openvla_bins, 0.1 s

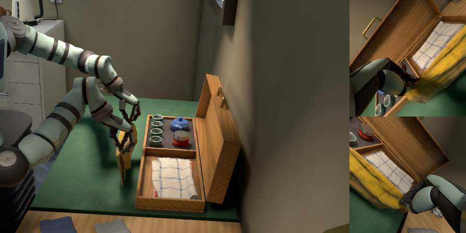R -158 94 1145, -8 91 40, 100 7 3, 0, tips 10 40 101, 17 36 103, 3 50 104. L -158 12 1333, -8 91 40, -100 -7 -4, 0, tips 12 -37 103, 19 -45 106, 4 -48 104. Base. Camera 1483, 8 -91 -40

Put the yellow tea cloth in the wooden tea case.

130 132 122 128 128 128 0 128 128 128 128 128 128 128 128 128 131 131 122 128 128 128 0 128 128 128 128 128 128 128 128 128 128 128 128
